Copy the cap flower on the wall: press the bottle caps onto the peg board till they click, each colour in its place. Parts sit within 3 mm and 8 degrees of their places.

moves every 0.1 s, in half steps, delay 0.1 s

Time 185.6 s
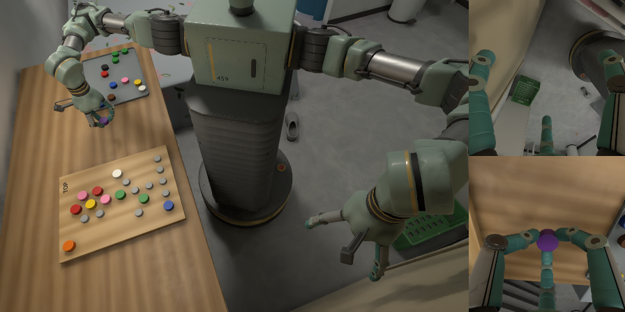C558 R377677400500600500504500600026t500480645i519511646m482511646e365621467 L555631288500600500403500523142t500582647i571459647m429459647e606584335

R601496397499508499500
R601496400500508500500
R604496403500508500500
R606498403499508499500
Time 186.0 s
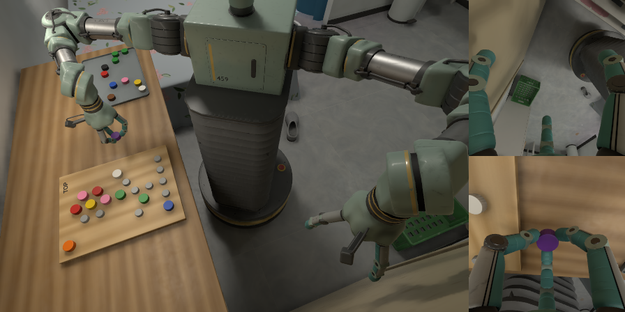C558 R391677385500600501507499600026t500480645i519511646m482511646e358613447 L555631288500600500403500523142t500582647i571459647m429459647e606583335

R609498406499508499500
R611498404499508499500m512495495
R612498406499508499500
R612500409499508499500
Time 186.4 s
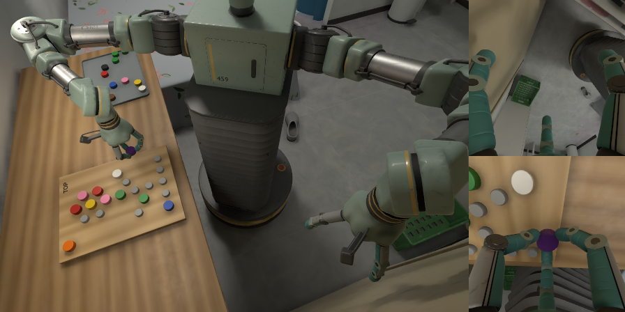C558 R408677369499600501511499599026t500480645i519511646m482511646e358603416 L555631288500600500403500523142t500582647i571459647m429459647e606583335

R612500414499508499500e562488341
R600502425499508499500e562494365
R581506440e559500393
R554510461499504499500
